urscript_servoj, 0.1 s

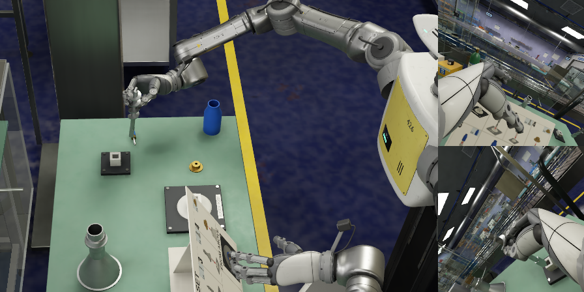R joints 48 68 -68 65 -133 -31 -52, 761 -375 237, 45 89 -2, 89 -45 0, 8, tips 16 34 134, 26 57 135, 7 59 135, -10 43 66. L joints 7 47 23 130 -118 63 -108, 535 275 395, 46 -77 -44, -88 -46 -12, 104, tips 9 10 133, 25 -112 135, 6 -113 135, -11 -113 131. Torso joints 789. Base. Camera 817 1113 1595, -15 -68 -72, -99 14 7
servoj([0.8351, 1.1880, -1.1951, 1.1399, -2.3237, -0.5426, -0.9125]) # right
rq_move(234) # right
set_thumb([0.016, 0.034, 0.134]) # right
set_index([0.026, 0.057, 0.135]) # right
set_middle([0.007, 0.059, 0.135]) # right
set_ring([-0.010, 0.043, 0.066]) # right
servoj([0.1140, 0.8227, 0.3972, 2.2765, -2.0680, 1.0995, -1.8847]) # left
rq_move(0) # left
set_thumb([0.009, 0.010, 0.133]) # left
set_index([0.025, -0.112, 0.135]) # left
set_middle([0.006, -0.113, 0.135]) # left
set_ring([-0.011, -0.113, 0.131]) # left
set_torso([0.789])
set_base([0.000, 0.000, 0.0000])

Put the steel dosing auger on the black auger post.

servoj([0.7597, 1.3222, -1.1496, 1.3235, -2.2499, -0.5322, -0.9808]) # right
rq_move(255) # right
set_thumb([0.017, 0.046, 0.130]) # right
set_index([0.024, 0.051, 0.133]) # right
set_middle([0.006, 0.053, 0.133]) # right
set_ring([-0.010, 0.044, 0.063]) # right
servoj([0.1147, 0.8227, 0.3961, 2.2758, -2.0697, 1.1002, -1.8843]) # left
set_base([0.000, 0.000, -0.0003])
